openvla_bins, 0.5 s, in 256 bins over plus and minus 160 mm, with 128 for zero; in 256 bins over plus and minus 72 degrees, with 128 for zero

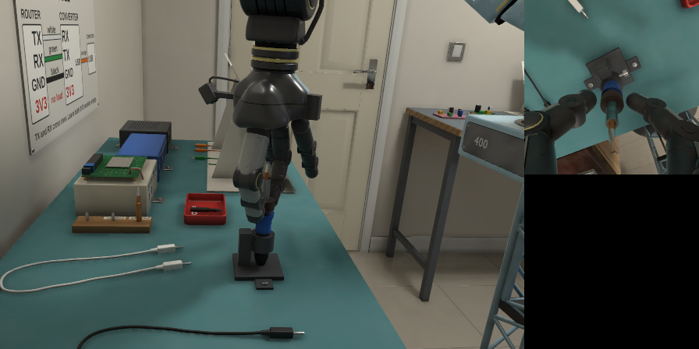R 3 34 614, -7 95 32, 39 -27 88, 35, tips 0 -30 176, 30 124 157, 0 28 178, -30 125 157. Camera 1186, 6 -95 -31

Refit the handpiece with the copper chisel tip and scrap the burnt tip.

128 128 128 132 66 108 42 128 132 128 128 128 128 128 124 128 128 128 128
